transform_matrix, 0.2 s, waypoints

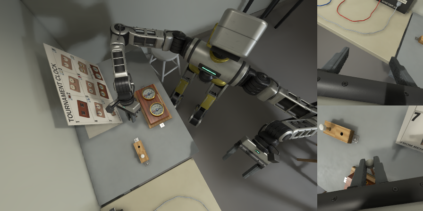R 512 -198 882, 33 28 -90, 6 -96 -28, 16. L 444 296 954, 81 -13 -58, -17 -99 -1, 87. Base. Camera 591 1 1578, -29 -17 -94, -55 83 2
right matrix: 0.941 0.062 0.332 0.512 -0.038 -0.958 0.285 -0.198 0.336 -0.281 -0.899 0.882; gripper: 0.016
left matrix: 0.567 -0.166 0.807 0.444 -0.100 -0.986 -0.133 0.296 0.818 -0.005 -0.575 0.954; gripper: 0.087
base: 0.000 0.000 0.000

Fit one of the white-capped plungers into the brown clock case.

right matrix: 0.980 -0.122 0.157 0.491 -0.155 -0.963 0.220 -0.220 0.124 -0.240 -0.963 0.879; gripper: 0.010
left matrix: 0.567 -0.166 0.807 0.444 -0.100 -0.986 -0.133 0.296 0.818 -0.005 -0.576 0.954
